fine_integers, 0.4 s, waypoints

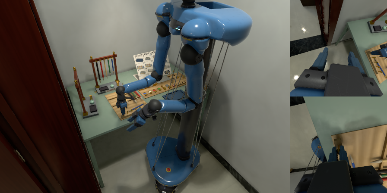R 436 -115 865, 0 0 -100, 28 -96 0, 11. L 421 222 1063, 62 -23 -75, -23 -97 11, 62. Base. Camera 490 962 1851, -17 -77 -61, -97 23 -1
43575,-11548,86473,31086,4393,26,1054,42059,22162,106338,27622,-2611,10203,6174,0,0,0

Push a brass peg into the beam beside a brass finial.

44598,-11926,89611,31162,4333,546,0,42048,22155,106346,27622,-2611,10205,6127,4,8,-1
